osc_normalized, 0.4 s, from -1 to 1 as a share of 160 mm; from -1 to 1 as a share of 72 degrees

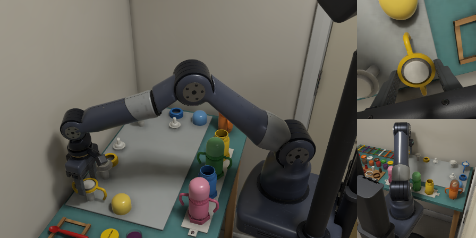R 593 301 74, 0 0 -100, -14 99 0, 59. Base. Camera -20 899 883, 37 -73 -58, -90 -44 -1

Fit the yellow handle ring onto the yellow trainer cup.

[-0.053, -0.074, 0.421, -0.002, 0.002, 0.007, -0.01, 0.000, 0.000, 0.000]
